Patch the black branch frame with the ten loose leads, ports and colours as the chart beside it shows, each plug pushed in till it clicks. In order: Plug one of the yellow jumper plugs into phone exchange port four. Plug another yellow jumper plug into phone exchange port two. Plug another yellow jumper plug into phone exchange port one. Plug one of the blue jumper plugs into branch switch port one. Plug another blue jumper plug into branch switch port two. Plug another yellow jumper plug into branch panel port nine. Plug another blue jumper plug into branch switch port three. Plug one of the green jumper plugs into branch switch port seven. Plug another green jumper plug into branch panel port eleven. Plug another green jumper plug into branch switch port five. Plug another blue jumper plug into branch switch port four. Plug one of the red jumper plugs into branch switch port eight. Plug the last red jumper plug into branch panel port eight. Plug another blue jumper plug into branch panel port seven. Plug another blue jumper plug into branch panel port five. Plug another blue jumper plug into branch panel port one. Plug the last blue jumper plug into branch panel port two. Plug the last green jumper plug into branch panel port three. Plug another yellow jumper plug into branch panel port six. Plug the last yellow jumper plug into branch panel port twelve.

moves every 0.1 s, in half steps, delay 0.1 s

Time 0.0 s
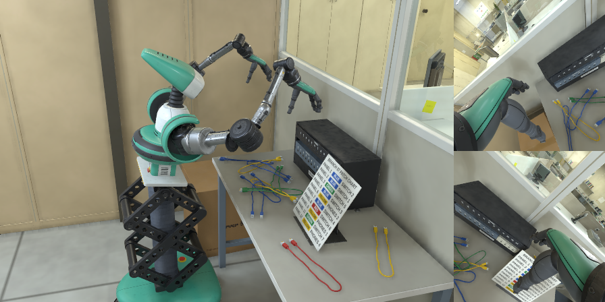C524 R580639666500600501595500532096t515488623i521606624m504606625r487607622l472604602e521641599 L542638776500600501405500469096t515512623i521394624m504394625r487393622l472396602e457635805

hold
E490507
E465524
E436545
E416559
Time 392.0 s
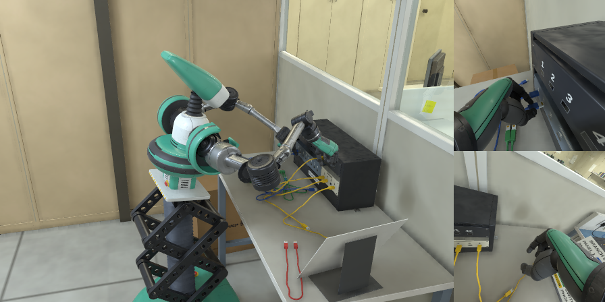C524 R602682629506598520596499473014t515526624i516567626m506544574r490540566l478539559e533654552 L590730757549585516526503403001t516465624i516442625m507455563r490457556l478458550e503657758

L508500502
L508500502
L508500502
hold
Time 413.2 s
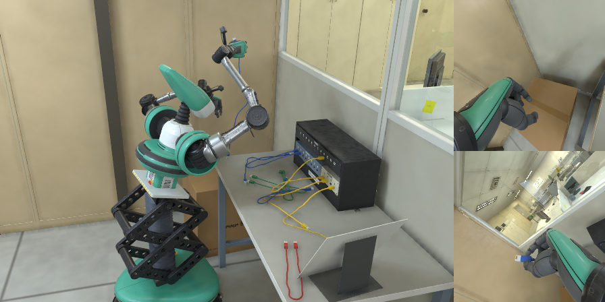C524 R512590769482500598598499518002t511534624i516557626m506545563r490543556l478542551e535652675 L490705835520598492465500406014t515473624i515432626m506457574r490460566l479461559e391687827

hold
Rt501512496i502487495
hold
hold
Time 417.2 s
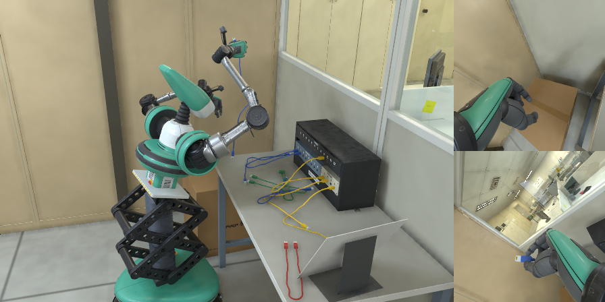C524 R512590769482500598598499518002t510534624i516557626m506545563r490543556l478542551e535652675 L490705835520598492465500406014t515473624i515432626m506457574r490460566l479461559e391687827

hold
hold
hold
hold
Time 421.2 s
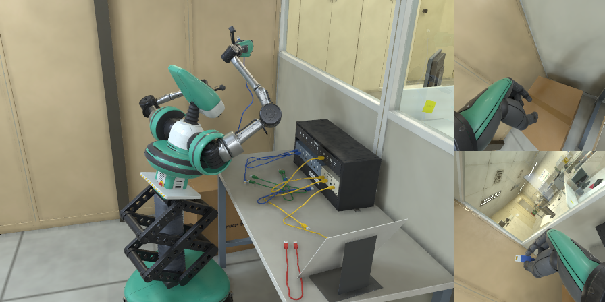C524 R518590773474500597597499526002t510534624i516557626m506545563r490543556l478542551e549652681 L490705837520598494473500404014t515473624i515432626m506457574r490460566l479461559e392687821

hold
hold
hold
hold
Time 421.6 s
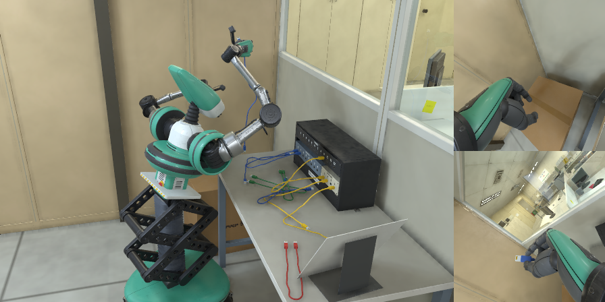C524 R518590773474500597597499526002t510534624i516557626m506545563r490543556l478542551e549652681 L490705837520598494473500404014t515473624i515432626m506457574r490460566l479461559e392687821

hold
hold
hold
hold
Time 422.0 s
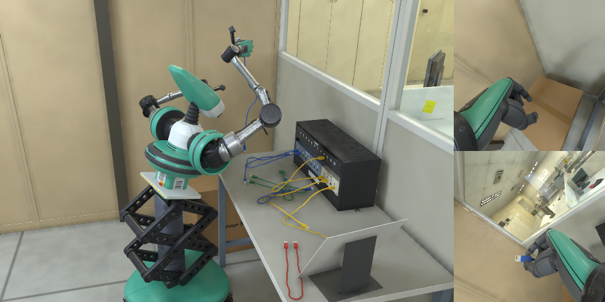C524 R518590773474500597597499526002t510534624i516557626m506545563r490543556l478542551e549652681 L490705837520598494473500404014t515473624i515432626m506457574r490460566l479461559e392687821

hold
hold
hold
hold
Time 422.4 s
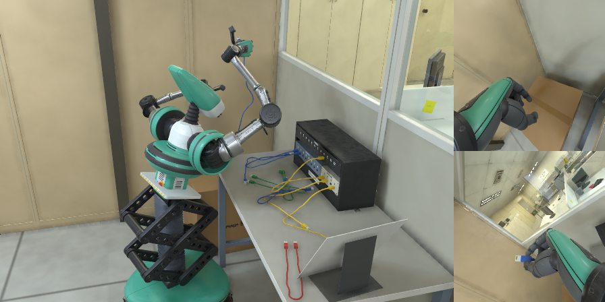C524 R518590773474500597597499526002t510534624i516557626m506545563r490543556l478542551e549652681 L490705837520598494473500404014t515473624i515432626m506457574r490460566l479461559e392687821

hold
hold
hold
hold
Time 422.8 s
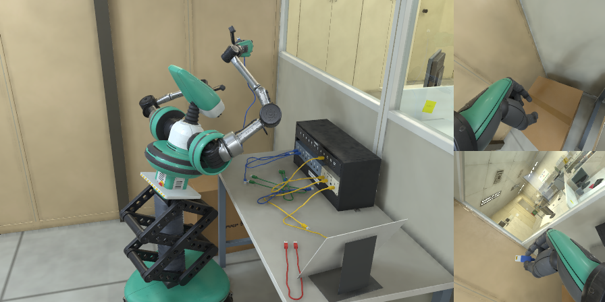C524 R518590773474500597597499526002t510534624i516557626m506545563r490543556l478542551e549652681 L490705837520598494473500404014t515473624i515432626m506457574r490460566l479461559e392687821

hold
hold
hold
hold
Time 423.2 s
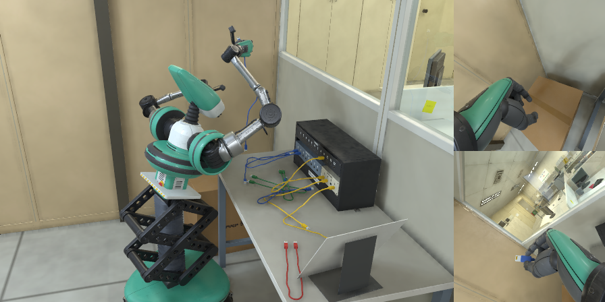C524 R518590773474500597597499526002t510534624i516557626m506545563r490543556l478542551e549652681 L490705837520598494473500404014t515473624i515432626m506457574r490460566l479461559e392687821

hold
hold
hold
hold
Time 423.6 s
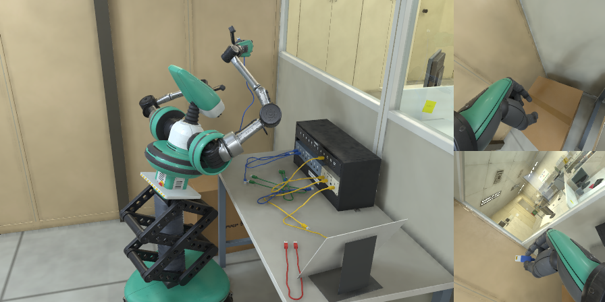C524 R518590773474500597597499526002t510534624i516557626m506545563r490543556l478542551e549652681 L490705837520598494473500404014t515473624i515432626m506457574r490460566l479461559e392687821

hold
hold
hold
hold
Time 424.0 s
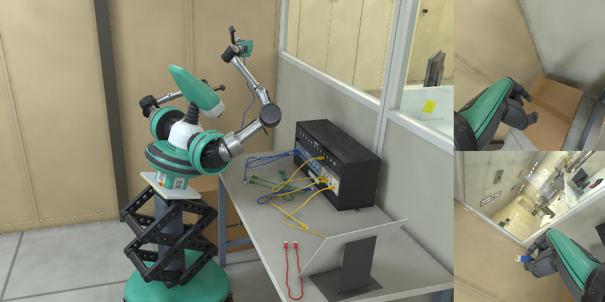C524 R518590773474500597597499526002t510534624i516557626m506545563r490543556l478542551e549652681 L490705837520598494473500404014t515473624i515432626m506457574r490460566l479461559e392687821

hold
hold
hold
hold
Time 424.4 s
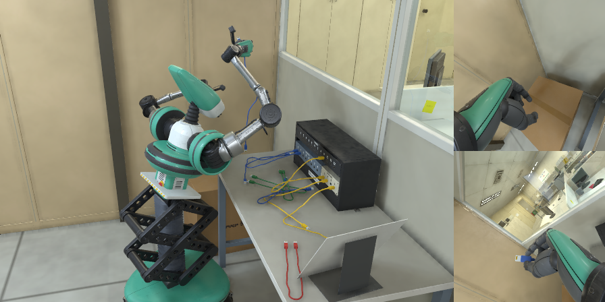C524 R518590773474500597597499526002t510534624i516557626m506545563r490543556l478542551e549652681 L490705837520598494473500404014t515473624i515432626m506457574r490460566l479461559e392687821

hold
hold
hold
hold
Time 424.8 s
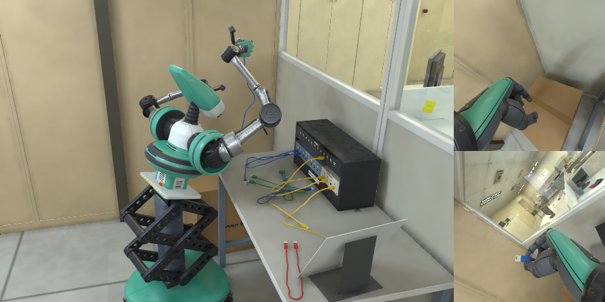C524 R518590773474500597597499526002t510534624i516557626m506545563r490543556l478542551e549652681 L490705837520598494473500404014t515473624i515432626m506457574r490460566l479461559e392687821

hold
hold
hold
hold
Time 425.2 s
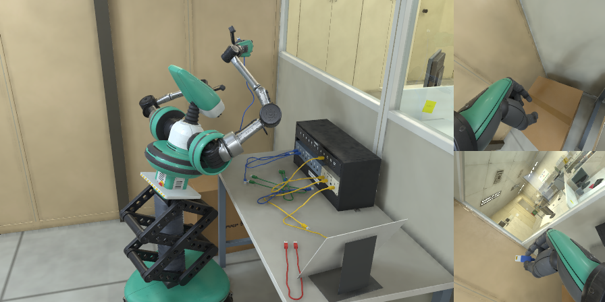C524 R518590773474500597597499526002t510534624i516557626m506545563r490543556l478542551e549652681 L490705837520598494473500404014t515473624i515432626m506457574r490460566l479461559e392687821

hold
hold
hold
hold
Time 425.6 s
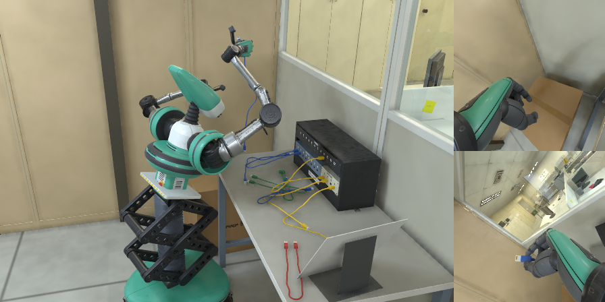C524 R518590773474500597597499526002t510534624i516557626m506545563r490543556l478542551e549652681 L490705837520598494473500404014t515473624i515432626m506457574r490460566l479461559e392687821

hold
hold
hold
hold
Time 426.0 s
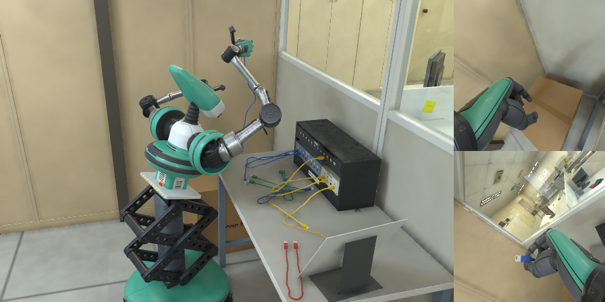C524 R518590773474500597597499526002t510534624i516557626m506545563r490543556l478542551e549652681 L490705837520598494473500404014t515473624i515432626m506457574r490460566l479461559e392687821

hold
hold
hold
hold
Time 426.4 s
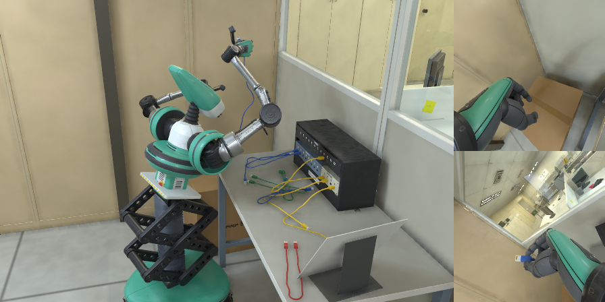C524 R518590773474500597597499526002t510534624i516557626m506545563r490543556l478542551e549652681 L490705837520598494473500404014t515473624i515432626m506457574r490460566l479461559e392687821

hold
hold
hold
hold
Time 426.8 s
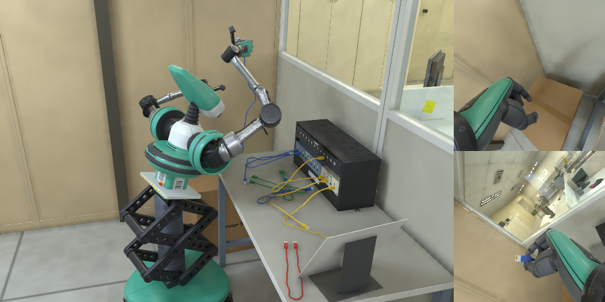C524 R518590773474500597597499526002t510534624i516557626m506545563r490543556l478542551e549652681 L490705837520598494473500404014t515473624i515432626m506457574r490460566l479461559e392687821

hold
hold
hold
hold
